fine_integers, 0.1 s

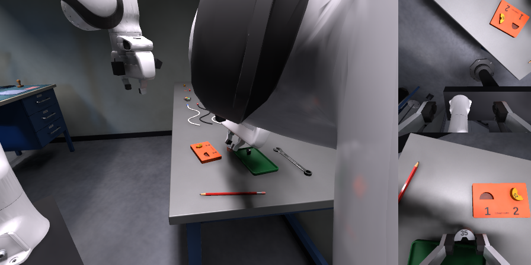R 634 61 65, -46 21 -86, 42 91 0, 28. L 456 324 245, 0 0 -100, 0 -100 0, 80. Camera 167 -243 366, 65 63 -43, 69 -72 -2
63372,6124,6494,-5618,-25616,-1523,2849,45601,32434,24520,31411,-10,7,8000

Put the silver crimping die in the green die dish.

65458,2328,6495,-5633,-25624,-1504,139,45607,32424,24516,31415,-14,3,8000
